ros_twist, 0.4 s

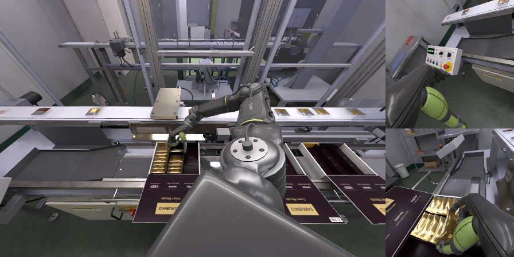R 355 -341 76, -39 59 -70, 83 55 0, 45, tips 15 4 124, 15 86 125, 6 44 68, -10 41 61, -22 40 55. L 449 253 360, 0 0 -100, -100 0 0, 96, tips 15 12 123, 21 -106 124, 4 -106 125, -13 -107 122, -28 -104 102. Base. Head -56 45. Camera 67 -68 625, 40 -59 -71, -83 -56 0

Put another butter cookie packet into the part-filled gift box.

right_twist: {linear: {x: 0.001, y: -0.004, z: -0.029}, angular: {x: 0.00, y: 0.00, z: 0.00}}
right_gripper: {position: 0.030}
right_thumb: {thumb_x: 0.000, thumb_y: 0.000, thumb_z: 0.000}
right_index: {index_x: 0.000, index_y: 0.000, index_z: 0.000}
right_middle: {middle_x: 0.000, middle_y: 0.000, middle_z: 0.000}
right_ring: {ring_x: 0.000, ring_y: 0.000, ring_z: 0.000}
right_little: {little_x: 0.000, little_y: 0.000, little_z: 0.000}
left_twist: {linear: {x: 0.001, y: 0.000, z: 0.000}, angular: {x: 0.00, y: 0.00, z: 0.00}}
left_gripper: {position: 0.096}
left_thumb: {thumb_x: 0.000, thumb_y: 0.000, thumb_z: 0.000}
left_index: {index_x: 0.000, index_y: 0.000, index_z: 0.000}
left_middle: {middle_x: 0.000, middle_y: 0.000, middle_z: 0.000}
left_ring: {ring_x: 0.000, ring_y: 0.000, ring_z: 0.000}
left_little: {little_x: 0.000, little_y: 0.000, little_z: 0.000}
cmd_vel: {linear: {x: 0.000, y: 0.000}, angular: {z: 0.000}}
head: {pan: 0.00, tilt: 0.00}
